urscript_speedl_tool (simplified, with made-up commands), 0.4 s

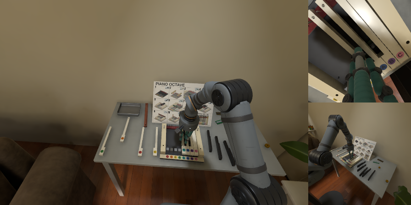R 183 734 488, 0 100 0, 100 0 -9, 24. Base. Camera 799, 0 67 75, 100 0 0

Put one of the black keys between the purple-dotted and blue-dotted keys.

speedl(in_tool([0.014, 0.114, -0.055, 0.00, -0.01, 0.06]), a=5)
rq_move(191)
set_base([0.000, 0.000, 0.000])
